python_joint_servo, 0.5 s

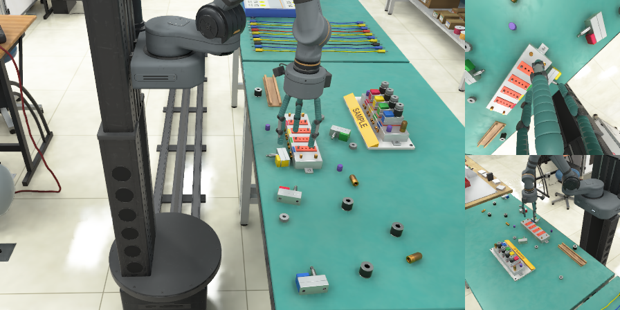R joints 26 12 25 136 -9 23 -31, 402 -231 78, -2 -1 -100, -16 -99 1, 78. Torso joints 807. Base. Camera 156 -1263 759, 6 81 -58, 100 -5 3
arm.servo_j([0.449, 0.211, 0.430, 2.374, -0.158, 0.406, -0.548])
arm.gripper.move(0.078)
torso.move(0.807)
base.move(0.000, 0.000, 0.000)

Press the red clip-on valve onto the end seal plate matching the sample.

arm.servo_j([0.545, 0.332, 0.565, 2.190, -0.470, 0.388, -0.364])
